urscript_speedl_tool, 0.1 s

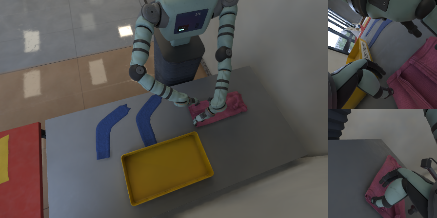R 235 953 437, 9 100 3, 96 -9 28, 38, tips 13 14 104, 18 65 105, 3 65 105. L 273 952 309, 13 98 -13, 92 -7 39, 37, tips 12 -14 105, 18 -64 105, 3 -64 106. Base. Camera 998, 4 92 39, 100 -4 0

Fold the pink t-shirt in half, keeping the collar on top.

speedl(in_tool([0.005, 0.000, -0.003, 0.00, 0.00, 0.00]), a=5) # right
rq_move(134) # right
set_thumb([0.000, 0.000, 0.000]) # right
set_index([0.000, 0.000, 0.000]) # right
set_middle([0.000, 0.000, 0.000]) # right
speedl(in_tool([0.000, 0.000, 0.000, 0.00, 0.00, 0.00]), a=5) # left
rq_move(137) # left
set_thumb([0.000, 0.000, 0.000]) # left
set_index([0.000, 0.000, 0.000]) # left
set_middle([0.000, 0.000, 0.000]) # left
set_base([0.000, 0.000, 0.00])
